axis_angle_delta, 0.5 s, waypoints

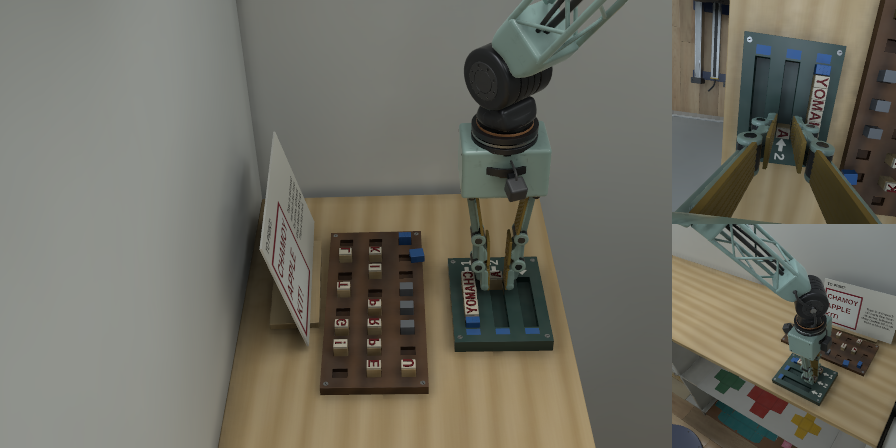R 651 506 927, -1 0 -100, 0 100 0, 23. Base. Camera -440 648 1850, 80 7 -60, 4 -100 -6

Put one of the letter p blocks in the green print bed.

position: 0.0 0.1 1.6; gripper: 2.9
base: 0.0 0.0 0.0
